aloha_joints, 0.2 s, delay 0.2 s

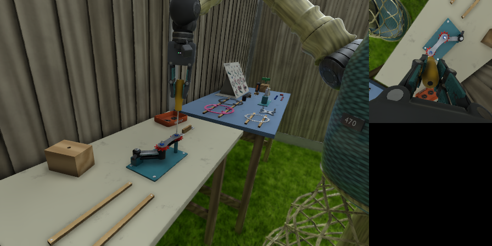R joints 145 39 37 121 -59 -62 -29, 616 -191 235, 1 1 -100, 99 -11 1, 24. Torso joints 594. Camera 609 415 369, -2 -93 -38, -100 0 6
[2.525, 0.675, 0.646, 2.111, -1.025, -1.080, -0.505, 0.22, 0.594]

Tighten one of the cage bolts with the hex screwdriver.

[2.572, 0.617, 0.571, 2.112, -0.962, -1.024, -0.116, 0.00, 0.594]
